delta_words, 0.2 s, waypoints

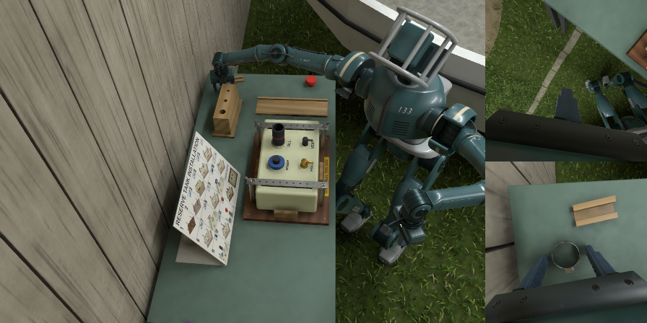R -209 1572 1734, -1 98 21, 100 0 8, 73. L 383 1302 713, 0 100 0, -21 0 98, 0. Base. Camera 1593, -6 78 63, 100 8 0

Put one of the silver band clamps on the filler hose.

R down 2 tipaway 0 L right 0 open 1 B500500500
